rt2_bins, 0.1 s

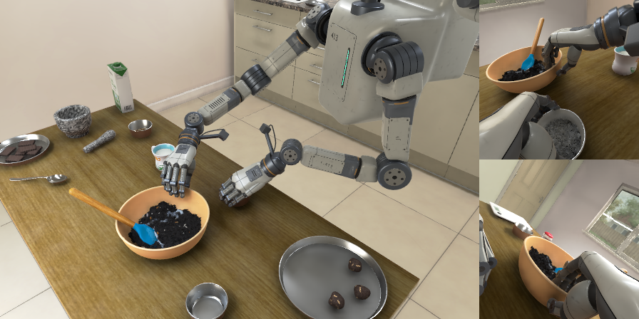R 550 37 68, 20 46 -87, 43 75 50, 20, tips 15 29 125, 21 64 125, 4 65 125, -12 66 122, -27 67 109. L 388 32 38, 13 -45 -88, -97 -25 -1, 82, tips 15 1 124, 21 -96 125, 4 -97 125, -12 -91 121, -27 -92 108. Camera 611 830 732, -23 -79 -58, -96 27 1

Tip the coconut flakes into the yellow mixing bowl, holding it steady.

0 128 128 128 128 128 128 203 128 128 128 128 128 128 128 128 128 128 128 128 128 128 128 128 128 128 128 128 128 77 128 128 128 128 130 128 128 128 128 128 129 128 128 128 128
